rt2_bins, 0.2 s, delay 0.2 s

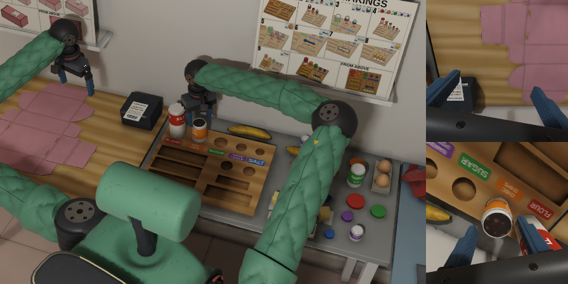R 667 257 116, 0 0 -100, -85 53 0, 61. L 481 617 243, 0 0 -100, 0 100 0, 110. Camera -393 -442 1359, 58 35 -73, 52 -85 1

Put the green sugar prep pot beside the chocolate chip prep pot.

0 128 103 132 128 125 117 104 129 128 128 128 128 128 0
